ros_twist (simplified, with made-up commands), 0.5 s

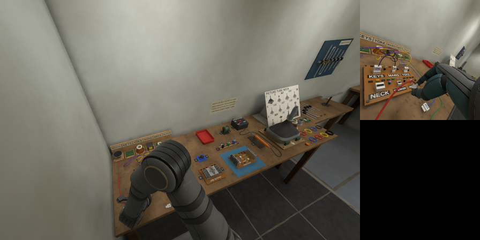R 417 113 866, 44 -6 -90, 54 -78 31, 3, tips 12 29 105, 13 51 106, 6 38 53. Base. Camera 20 125 1544, 74 -31 -59, -39 -92 0

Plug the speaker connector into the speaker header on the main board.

twist: {linear: {x: 0.078, y: -0.031, z: -0.018}, angular: {x: 0.56, y: -0.59, z: -0.56}}
gripper: {position: 0.000}
thumb: {thumb_x: 0.000, thumb_y: 0.000, thumb_z: 0.000}
index: {index_x: 0.000, index_y: 0.000, index_z: 0.000}
middle: {middle_x: 0.000, middle_y: 0.000, middle_z: 0.000}
cmd_vel: {linear: {x: 0.000, y: 0.000}, angular: {z: 0.000}}
